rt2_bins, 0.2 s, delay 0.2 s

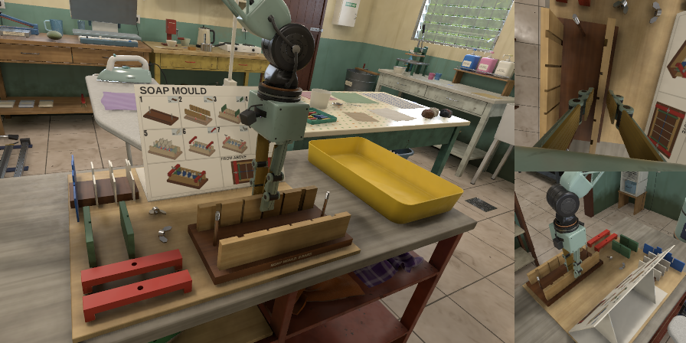R 922 -235 93, 0 -1 -100, -1 100 -1, 34. Camera 562 -785 484, 46 77 -45, 88 -46 13

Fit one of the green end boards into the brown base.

0 126 128 146 128 128 128 206
